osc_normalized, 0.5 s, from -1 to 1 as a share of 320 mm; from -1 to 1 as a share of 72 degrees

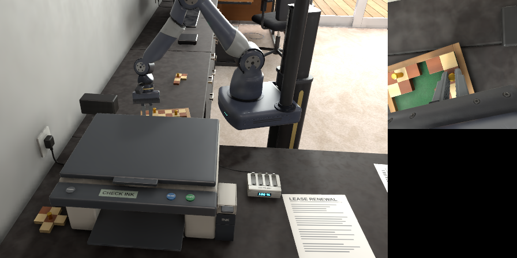R 508 37 63, 4 34 -94, 99 -12 0, 13. Base. Camera 614 1339 855, -19 -82 -54, -97 23 0

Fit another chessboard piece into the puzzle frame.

[-0.003, 0.007, -0.030, -0.003, -0.009, 0.000, 0.99, 0.000, 0.000, 0.000]
